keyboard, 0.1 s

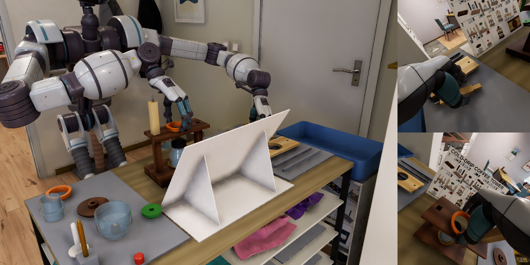R -90 390 1057, 2 100 0, 65 -1 -76, 75, tips 21 9 153, 30 106 154, 6 104 154. L 228 535 1270, -24 97 -9, -36 0 93, 36, tips 21 -30 153, 33 -86 154, 9 -86 154. Base. Camera 588, -1 38 93, 100 3 0

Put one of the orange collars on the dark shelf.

R> r2 thumb 0 -1 0 index 0 1 0 middle 0 2 0 L> f5 x1 thumb 0 -1 0
